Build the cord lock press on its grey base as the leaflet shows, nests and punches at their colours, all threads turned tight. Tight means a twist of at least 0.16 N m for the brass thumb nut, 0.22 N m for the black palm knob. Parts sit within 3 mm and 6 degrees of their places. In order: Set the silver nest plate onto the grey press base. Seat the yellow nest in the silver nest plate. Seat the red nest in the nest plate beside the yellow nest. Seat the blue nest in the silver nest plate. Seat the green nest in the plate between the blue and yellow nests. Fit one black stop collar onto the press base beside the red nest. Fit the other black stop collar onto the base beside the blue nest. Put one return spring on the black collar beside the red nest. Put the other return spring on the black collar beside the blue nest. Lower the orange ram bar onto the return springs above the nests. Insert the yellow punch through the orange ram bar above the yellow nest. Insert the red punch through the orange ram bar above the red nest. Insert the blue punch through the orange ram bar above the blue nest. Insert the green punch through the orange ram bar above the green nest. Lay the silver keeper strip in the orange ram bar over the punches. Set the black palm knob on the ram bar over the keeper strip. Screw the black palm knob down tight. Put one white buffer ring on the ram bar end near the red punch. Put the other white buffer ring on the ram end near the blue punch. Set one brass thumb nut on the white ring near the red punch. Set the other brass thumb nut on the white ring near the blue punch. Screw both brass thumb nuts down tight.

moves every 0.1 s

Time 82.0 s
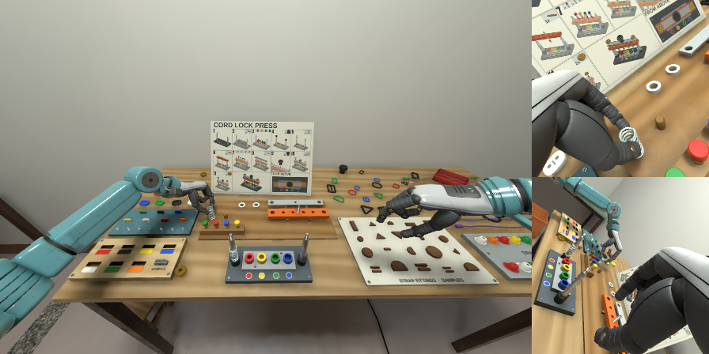C536 R567575310465593514415462536025t515519624i515575625m506544574e635546233 L450612358536593488467500406007t515470624i516439625m506456569e397578276 E500535

L500495500
L500490500m500500497e497493501
L500485500
L503482498m500500497
L514479491
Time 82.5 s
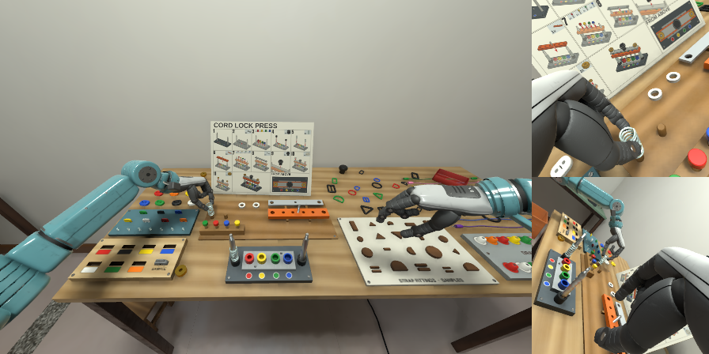C536 R567575310465593514415462536025t515519624i515575625m506544574e635546233 L451607358536593488467500406007t515470624i516439625m506456565e396575277 E500535

L527476485
L536476480t502488497m500499498
L541479477
L542482475
L543482475
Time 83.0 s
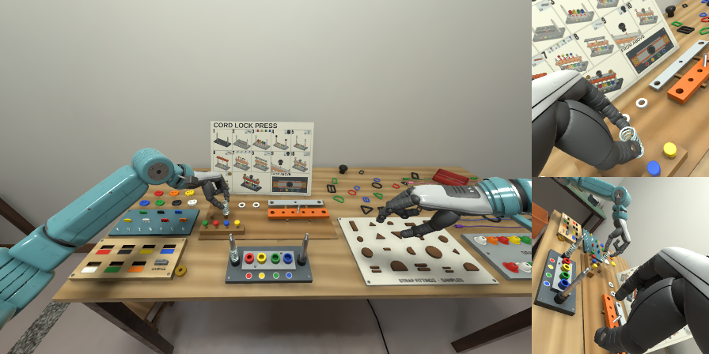C536 R567575310465593514415462536025t515519624i515575625m506544574e635546233 L469595348535593488467500406007t516469624i516438625m506455562e398574279 E500535

L543482475
L543483476499500499500
L543483476
L543482476e523494516
L543483475e525492516
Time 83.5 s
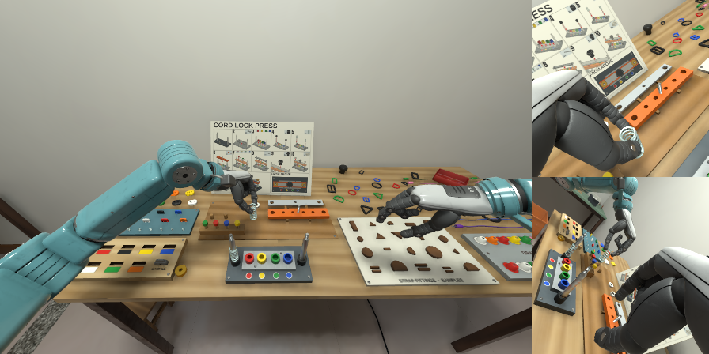C536 R567575310465593514415462536025t515519624i515575625m506544574e635546233 L492586335536592487467500405007t516469624i516438625m506455562e408573286 E500535

L543483475
L543483475
L543484475
L542486476
L540490477
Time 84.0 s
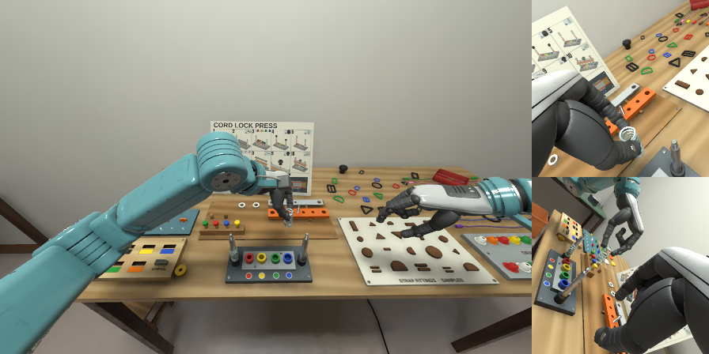C536 R567575310465593514415462536025t515519624i515575625m506544574e635546233 L515577321536592487467500406007t516469624i516438625m506455562e426569294 E500535

L530497483
L518504490
L507505496
hold
hold
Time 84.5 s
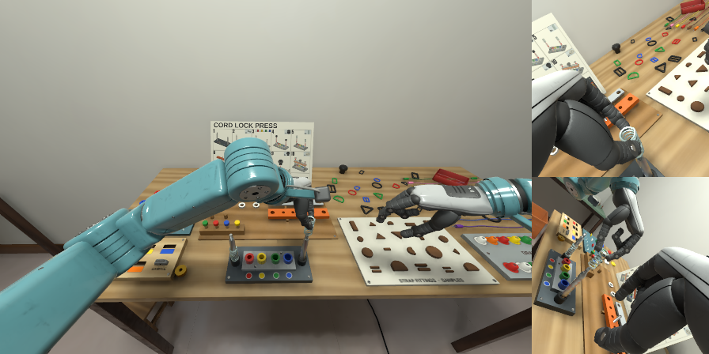C536 R567575310465593514415462536025t515519624i515575625m506544574e635546233 L524578316536592487467500406007t516469624i516438625m506455562e434569295 E500535

L500501500498500501500
L500503501497500502500
L501507501
L501512500
L500516500
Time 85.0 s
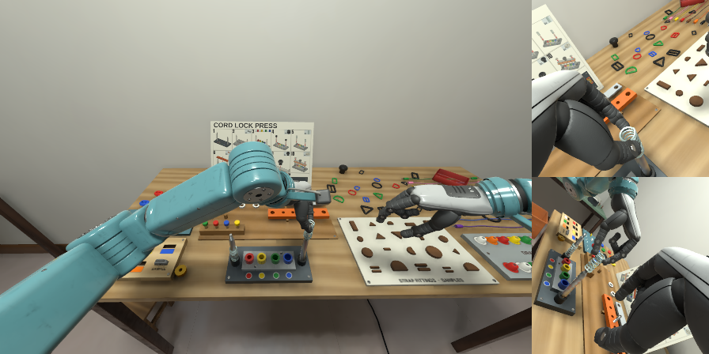C536 R567575310465593514415462536025t515519624i515575625m506544574e635546233 L524581316535593485467497406007t516469624i516438625m506455562e434570295 E500535

L499520501
L500527500
L500534500
L500537500e492517491
L499537500
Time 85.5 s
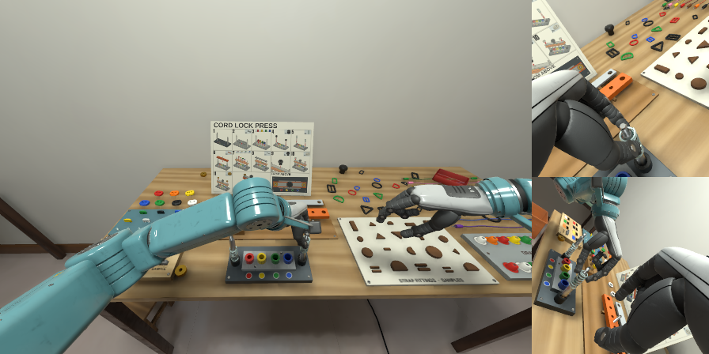C536 R567575310465593514415462536025t515519624i515575625m506544574e635546233 L524598316535593485467497406007t516469624i516439625m506455562e431578291 E500535

L500530500
L500521500
L500510500
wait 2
Lt501494499i501505499
Lt499500500i500500501
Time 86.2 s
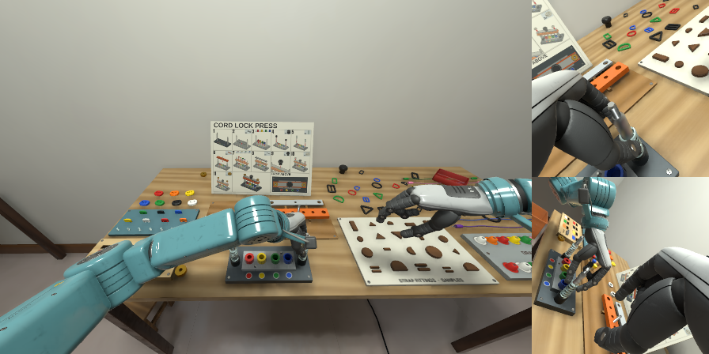C536 R567575310465593514415462536025t515519624i515575625m506544574e635546233 L524605316535593485467497406007t516469624i516439625m506455562e430583288 E500535

Lt500501500i500499500
Lt500501500i500499500
L500500499t500502500i500498499
L499497499t500503500i500497500
L497489501t500509500i500491500m500501504
L493480505t500513500i500486500m500501506
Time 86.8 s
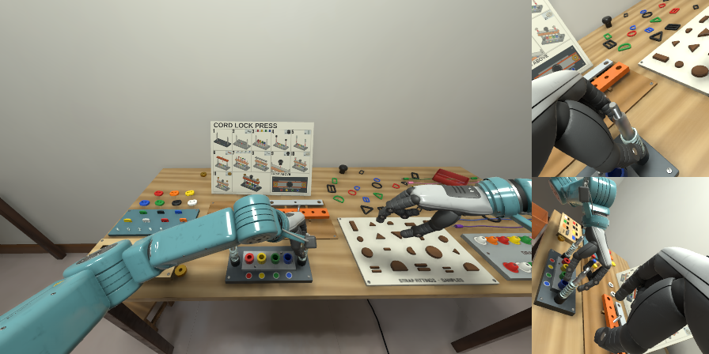C536 R567575310465593514415462536025t515519624i515575625m506544574e635546233 L523603316535593485467497406015t516475625i516433625m506456563e430582288 E500535

L490470512500496501500t499512500i499487500m500500507
L488465519501492502500m500500506
L494475532501490502500m500500506
L501492543501490501500i500498500e512484509
L507508548501491501500i500499500
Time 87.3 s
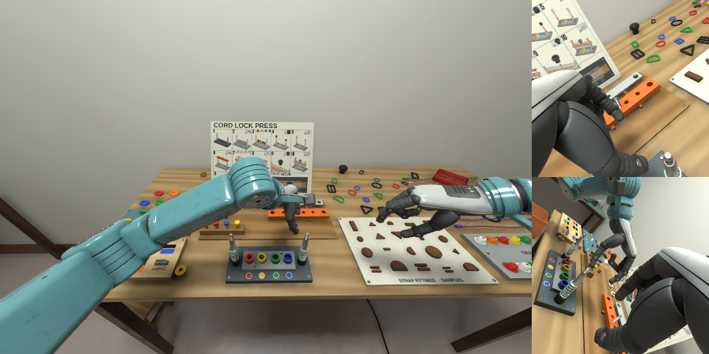C536 R567575310465593514415462536025t515519624i515575625m506544574e635546233 L520591330534593490480497402033t515487625i515420625m506456573e432573293 E500535

L511518548502492501500
L513525546502493501500
L513529545502494501500
L512534541502493501500e529498499
L511537534502492502500e527493500
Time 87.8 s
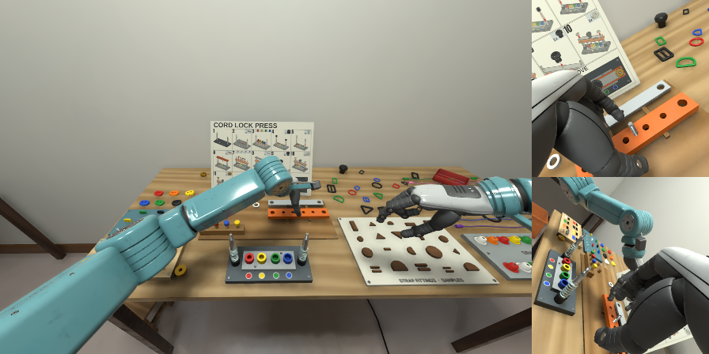C536 R567575310465593514415462536025t515519624i515575625m506544574e635546233 L526604354533594496493498400034t515487625i515420625m506456574e446571294 E500535

L507533522502493501500e520493500
L503526511502494501500e511497499
L501514503e504499500
hold
hold
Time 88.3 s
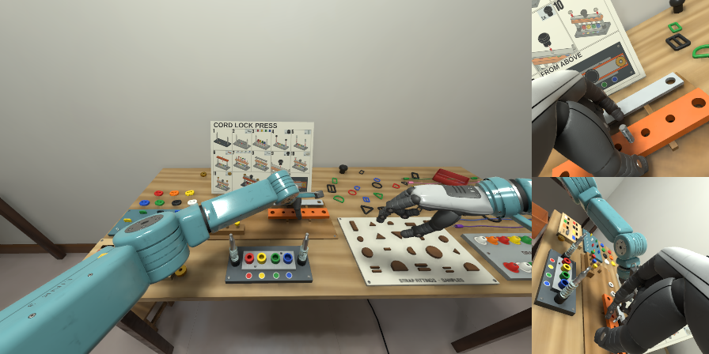C536 R567575310465593514415462536025t515519624i515575625m506544574e635546233 L528615360531595500501500400034t515487625i515420625m506456574e452569294 E500535

hold
L500505500t500497500i500503500
L500509500499500500500t500495500i500505500e500499499
L500510500t500495500i500505500e500498500
L500507500t500495500i500505500e500498501
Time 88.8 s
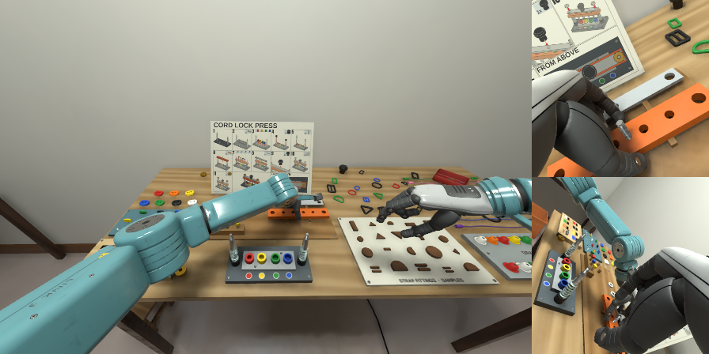C536 R567575310465593514415462536025t515519624i515575625m506544574e635546233 L527618360531595500501499400028t515483625i515424626m506456574e452569294 E500535

L500505500t500496500i500505500
Lt500496500i500505500
Lt500496500i500505500
Lt500501500i500506500
L500500500t500496499i500505499
Lt501486497i501513497m500500498
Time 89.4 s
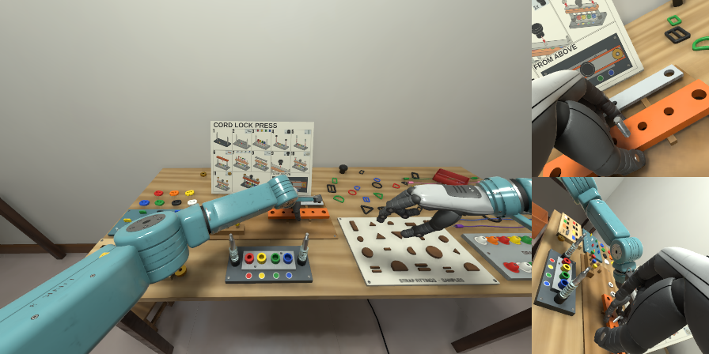C536 R567575310465593514415462536025t515519624i515575625m506544574e635546233 L528619360531595500501499400022t515480625i515431626m506456574e452569294 E500535

Lt502477494i503520494m500500497
Lt502475493i503522493m500500497
Lt502475493i503523492m500500497
Lm500500497
L500498500m500500497
